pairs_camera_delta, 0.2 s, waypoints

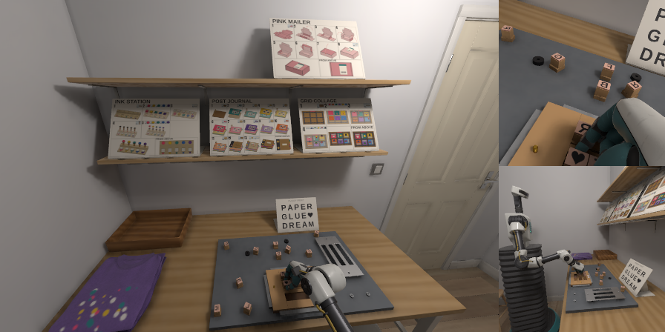R 155 480 680, -40 86 30, -7 -36 93, 6, tips 15 33 124, 15 62 125, 7 45 62, -10 42 56, -22 42 51. Base. Camera 757, 0 -93 -37

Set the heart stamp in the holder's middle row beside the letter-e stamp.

position x=+0 y=+0 z=+1 grip=-6 thumb thumb_x=+1 thumb_y=+12 thumb_z=-3 index index_x=+2 index_y=-13 index_z=-4 middle middle_x=+0 middle_y=+0 middle_z=+0 ring ring_x=-1 ring_y=+0 ring_z=+0 little little_x=+0 little_y=+0 little_z=+0 | base forward=+0 left=+0 turn_left=+0.0
